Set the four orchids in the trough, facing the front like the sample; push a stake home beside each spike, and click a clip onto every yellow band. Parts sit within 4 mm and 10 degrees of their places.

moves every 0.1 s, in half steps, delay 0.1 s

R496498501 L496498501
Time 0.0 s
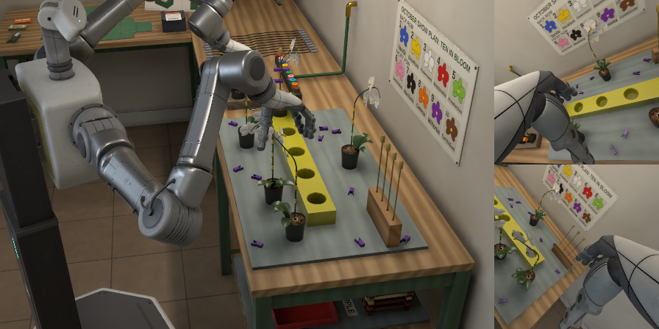C533 R514684573500600500586500550104t509490633i525612635m507613635r489613631e453695512 L489701683500600500414500450104t509510633i525388635m506387635r489387631e417640742

L490502510493502503500
L479506524480504506500
L467512543465506512500
L457516555452508515500
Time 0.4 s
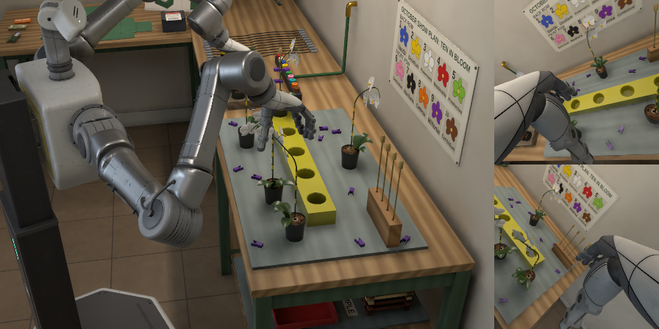C533 R514684573500600500586500550104t509490633i525612635m507613635r489613631e453695512 L486703687495599487413490453104t509510633i525388635m506387635r489387631e413645752

L454516558445508520500
L455514556441506521500
L457512553439504521500
L460510551439502521500
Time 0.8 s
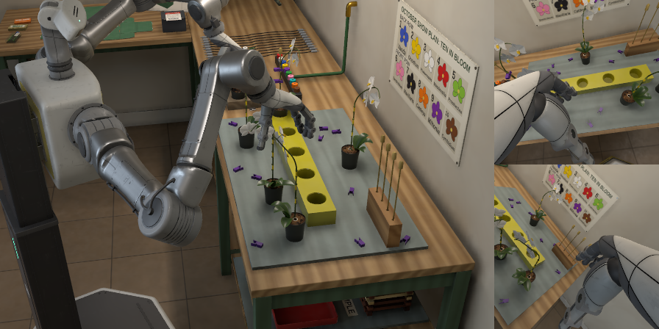C533 R513684573500600500586500550104t509490633i525612635m507613635r489613631e453695512 L478705696482587455414464465104t509510633i525388635m506387635r489387631e404658769

L462508550439500521500
L462506550439500523500
L462504550439498523500
L464502550439496521500
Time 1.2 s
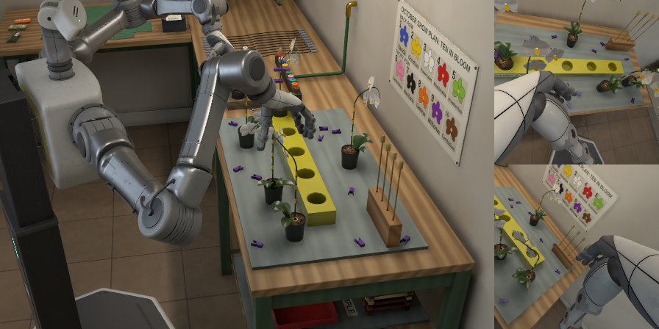C533 R513684573500600500586500550104t509490633i525612635m507613635r489613631e453696512 L470706704471557423421441485104t509510633i525388635m506387635r489387631e391678782

L466500550439492521500
L468498551439490523500e447586520
L469498553439490523500e444578516
L469498553439488521500
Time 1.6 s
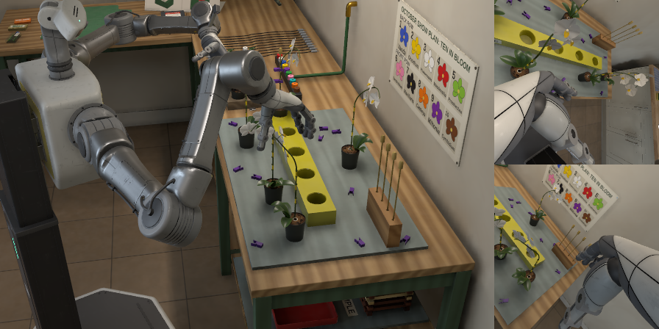C533 R513684573500600500586500550104t509490633i525612635m507613635r489613631e453696512 L463704714471516406431428509104t509510633i525388635m506387635r489387631e380697789

L469498555441486523500
L469498557441486523500
L470498559441484523500
L470500559443482524500
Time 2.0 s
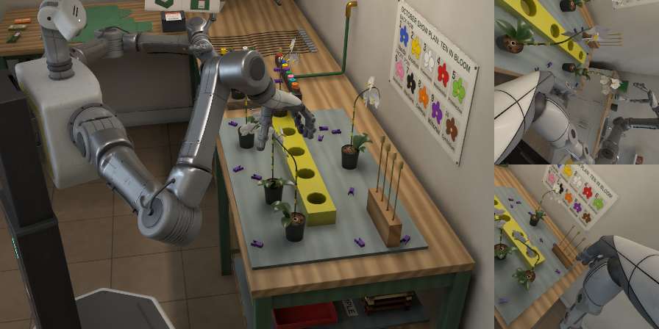C533 R514684573500600500586500550104t509490633i525612635m507613635r489613631e453696512 L457702727484467407441427536104t509510633i525388635m506387635r489387631e363715791

L470500561443482524500
L469500563442482526500e431556491
L469502565444482526500e427546490
L468504569444480526500e423540487
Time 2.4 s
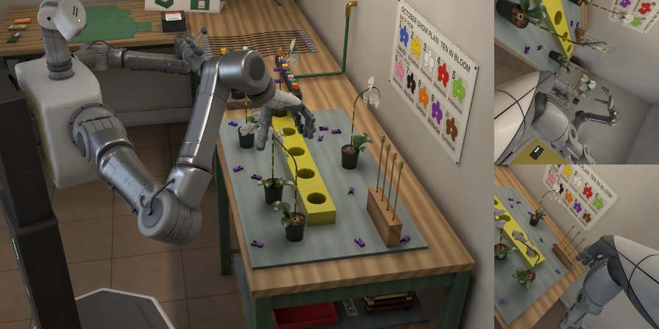C533 R513684573500600500586500550104t509490633i525612635m507613635r489613631e453696512 L453700739502436423447434554104t509510633i525388635m506387635r489387631e352724790

L468506571444480528500
L466506573446480528500
L466508573446480528500
L464510572445480530500e416516480
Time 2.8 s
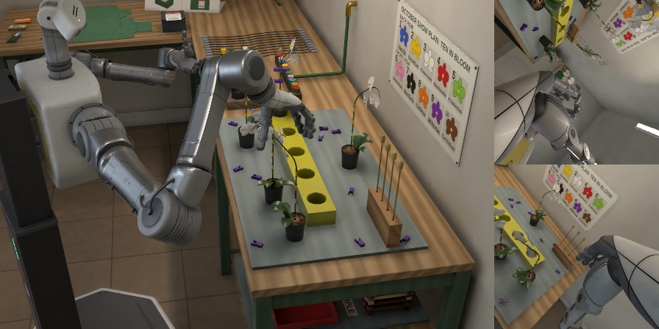C533 R513684573500600500586500550104t509490633i525612635m507613635r489613631e453695512 L447701757529414459450450570104t509510633i525388635m506387635r489387631e330732786

L462512572447480531500
L460512572449480531500
L460514572449480533500
L458516569450480535500e417486474
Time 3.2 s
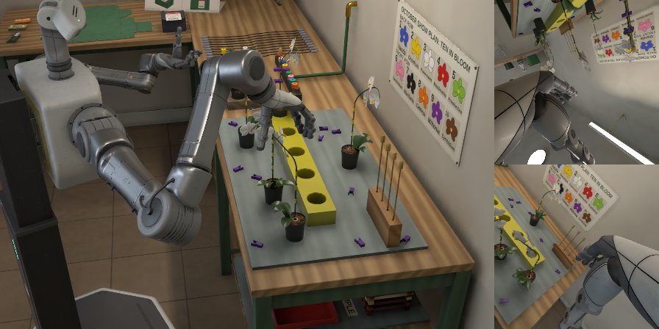C533 R513684573500600500586500550104t509490633i525612635m507613635r489613631e453695512 L441703772550414492449463578104t509510633i525388635m506387635r489387631e317732782

L455518565450482535500e417478474
L454520560450482535500e420478470
L453520554452482538500e423478467
L452520548452482538500e426480463
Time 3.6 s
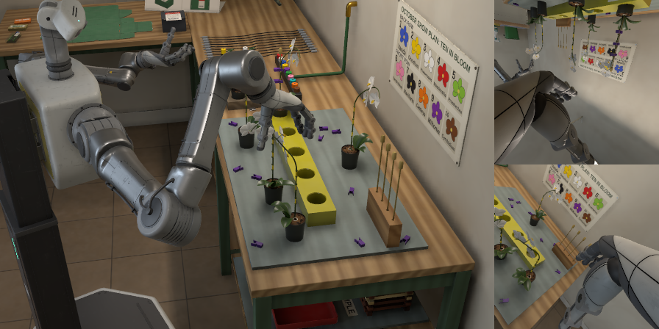C533 R513684573500600500586500550104t509490633i525612635m507613635r489613631e453695512 L433708787569434528446478581104t509510633i525388635m506387635r489387631e299728777

L450520539454484538500e434482463
L449520531454484540500e439490460
L449520523455484542500e447498459
L450522515455486542500
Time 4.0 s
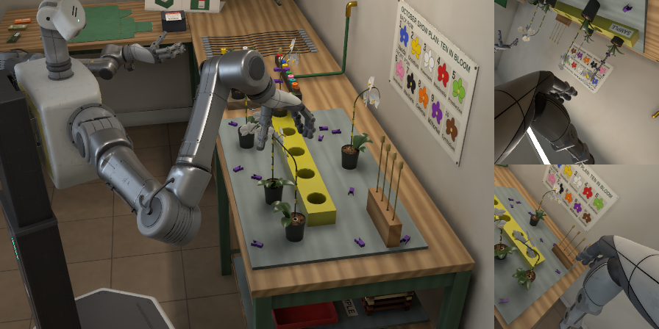C533 R513684573500600500586500550104t509490633i525612635m507613635r489613631e453695512 L423715796580475555441489580104t509510633i525388635m506387635r489387631e282722767

L450522505455488542500
L450520496455488542500
L447520488457490545500
L445520481457492545500
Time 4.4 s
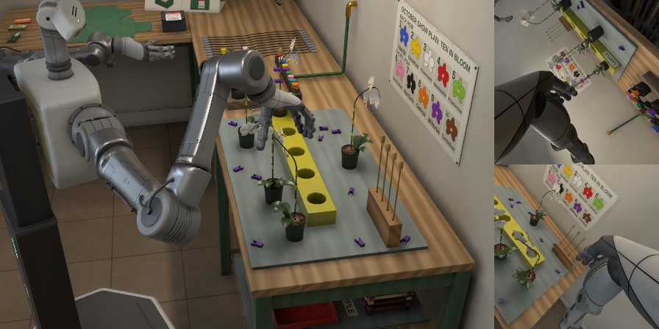C533 R513684574500600500586500550104t509490633i525612635m507613635r489613631e453695512 L412722797576519562437496578104t509510633i525388635m506387635r489387631e274714763

L444520471459496545500e478386496
L442520462458498547500e483420493
L438520453458502547500e487458491
L429522446458504547500e490496490
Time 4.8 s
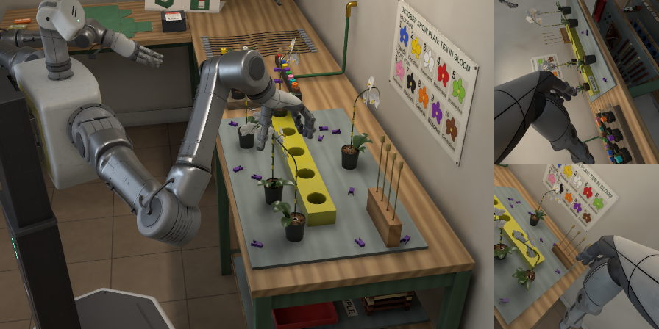C533 R513684573500600500586500550104t509490633i525612635m507613635r489613631e453695512 L401727790564555554436498577104t509510633i525388635m506387635r489387631e270699761

L420524438461506545500e487510485
L416524437466508540500e481506480
L429520448474508530500e481510480
L452514466484506517500e489530486
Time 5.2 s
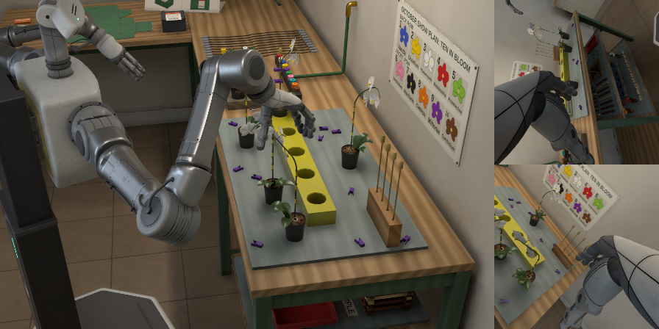C533 R513684573500600500586500550104t509490633i525612635m507613635r489613631e453695512 L384734776545583534441500580104t509510633i525388635m506387635r489387631e267699757

L474506485e496530491
Le502516498
L498500500500500502500
hold
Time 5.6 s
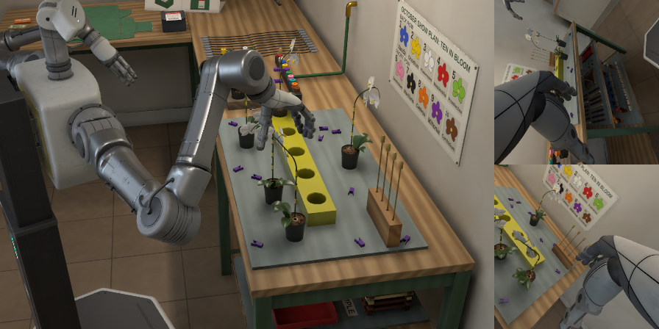C533 R513684573500600500586500550104t509490633i525612635m507613635r489613631e453695512 L379735773541586529442500581104t509510633i525388635m506387635r489387631e265704755

hold
B502496497
B506484489
B511469478
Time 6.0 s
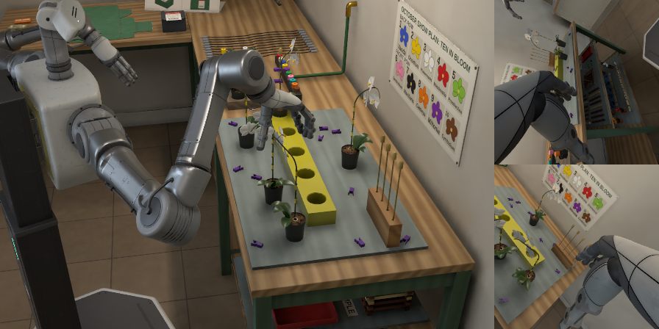C533 R513684572500600500587500550104t509490633i525612635m507613635r489613631e453695511 L380735773541587529442500582104t509510633i525388635m506387635r489387631e266704755

B515456469
B517448463
B518445461
B518448463
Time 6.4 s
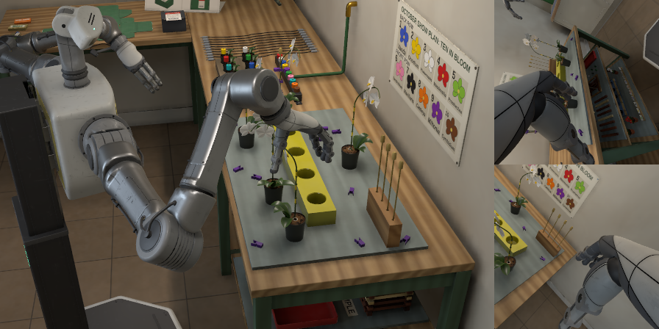C533 R522685544499600500591501542104t509490633i525612635m507613635r489613631e455696492 L408735756543587525450500587104t509510633i525388635m506387635r489387631e289704751

B515457469
B511469477
B505484488
B504491492
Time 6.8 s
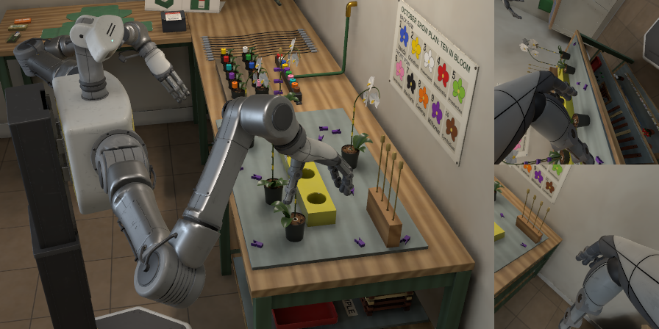C533 R528685518499600501594500534104t509490633i525612635m507613635r489613631e456695469 L432735739545587522458499591104t509510633i525388635m506387635r489387631e316704743

B509485488
B517471477
B523459468
B527451462
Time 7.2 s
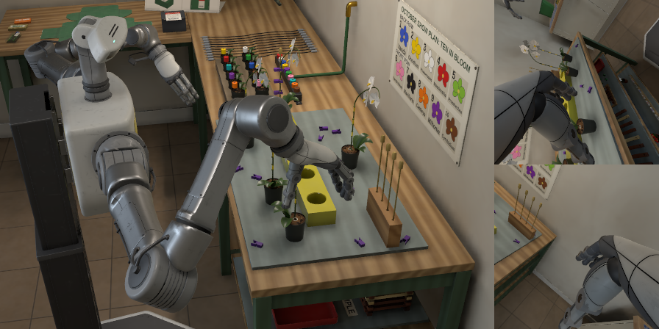C533 R528683509500600499596500530104t509490633i525612635m507613635r489613631e457695463 L442736733547586518462501592104t509510633i525388635m506387635r489387631e325704741

B529449461
B527452463
B522461469
B515473478
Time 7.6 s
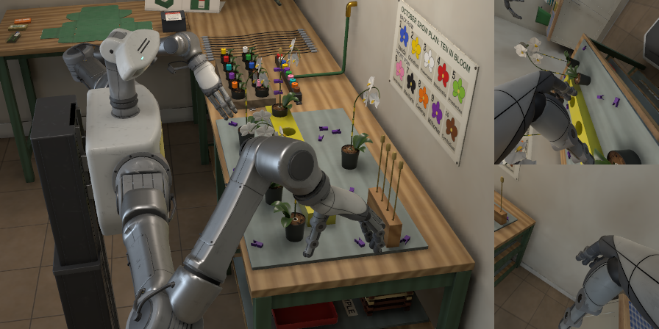C533 R536685475499600500598501519104t509490633i525612635m507613635r489613631e457695440 L475735708548587514472499596104t509510633i525388635m506387635r489387631e358704731

B508487489
hold
hold
hold
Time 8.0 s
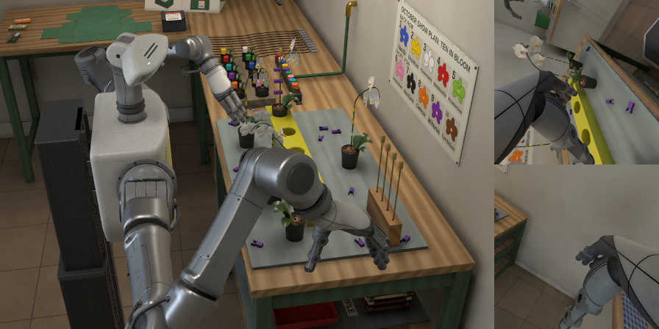C533 R535684468500600500599500516104t509490633i525612635m507613635r489613631e457695432 L482735702548587513475500597104t509510633i525388635m506387635r489387631e369704726

hold
hold
hold
hold
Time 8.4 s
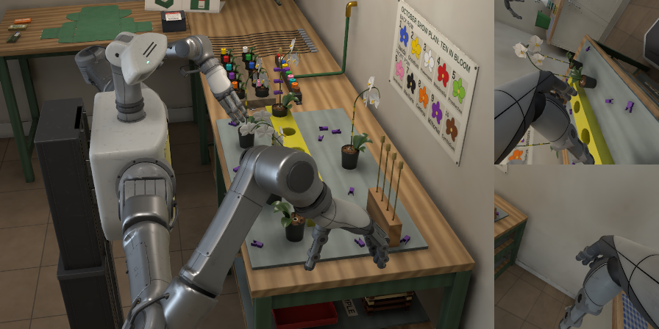C533 R536684467499600500599500516104t509490633i525612635m507613635r489613631e457695432 L482735702548587513475500597104t509510633i525388635m506387635r489387631e369704726

hold
hold
hold
E505500
E524500
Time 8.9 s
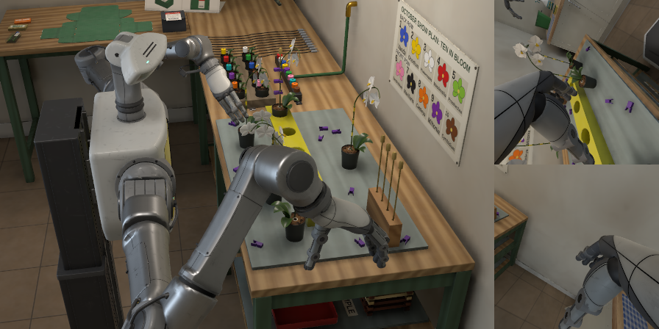C533 R536684468500600500599500516104t509490633i525612635m507613635r489613631e457695432 L482735702548587513475500597104t509510633i525388635m506387635r489387631e369704726

E554500
E589500
E618500
E636500
